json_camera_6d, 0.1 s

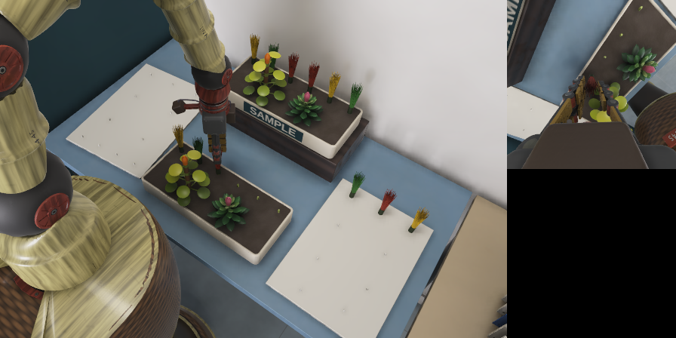R -92 -43 1126, -2 58 82, 3 82 -58, 27. Base. Camera 1053, 3 -58 -82
{"arm": {"position": [-0.092, -0.043, 1.126], "rotation": [0.999, -0.014, 0.041, 0.035, 0.817, -0.576], "gripper": 0.027}, "base": [0.000, 0.000, 0.000]}

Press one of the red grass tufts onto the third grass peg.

{"arm": {"position": [-0.093, -0.041, 1.129], "rotation": [0.999, -0.013, 0.042, 0.035, 0.816, -0.576], "gripper": 0.000}, "base": [0.000, 0.000, 0.000]}
